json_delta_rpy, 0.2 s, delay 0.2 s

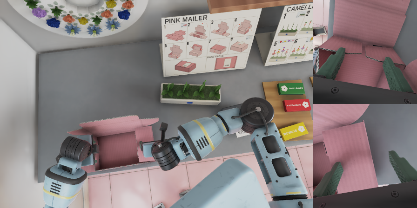R 453 -29 113, 36 7 -93, -29 -94 -18, 85. L 529 211 87, 1 -1 -100, 96 -29 1, 70. Base. Camera 369 -1 1015, 24 -12 -96, -43 -90 0

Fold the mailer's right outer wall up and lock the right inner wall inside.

{"right": {"position": {"x": 3.6, "y": 12.4, "z": -12.6}, "rotation": {"roll": 0.0, "pitch": -1.7, "yaw": -0.7}, "grip": 0.53}, "left": {"grip": 0.65}}
